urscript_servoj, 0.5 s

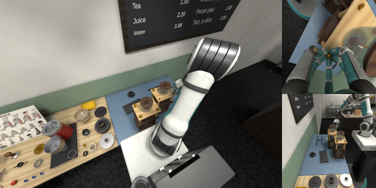R joints 56 19 115 19 51 -50, 364 -341 321, 17 20 -97, 94 -34 10, 15, tips 0 -16 145, 15 -4 145, 9 12 145, -9 12 145, -15 -5 146. Torso joints 852. Base. Head -25 52. Camera 9 153 972, 56 -26 -79, -42 -91 0
servoj([0.9813, 0.3363, 2.0100, 0.3274, 0.8924, -0.8655])
rq_move(232)
set_thumb([0.000, -0.016, 0.145])
set_index([0.015, -0.004, 0.145])
set_middle([0.009, 0.012, 0.145])
set_ring([-0.009, 0.012, 0.145])
set_little([-0.015, -0.005, 0.146])
set_torso([0.852])
set_base([0.000, 0.000, 0.0000])
set_head([-0.4361, 0.9069])

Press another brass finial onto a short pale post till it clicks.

servoj([0.9806, 0.3373, 2.0105, 0.3250, 0.8898, -0.8635])
rq_move(213)
set_thumb([0.000, -0.022, 0.145])
set_index([0.021, -0.007, 0.145])
set_middle([0.013, 0.017, 0.145])
set_ring([-0.012, 0.018, 0.145])
set_little([-0.021, -0.006, 0.145])
set_base([0.000, 0.000, 0.0002])
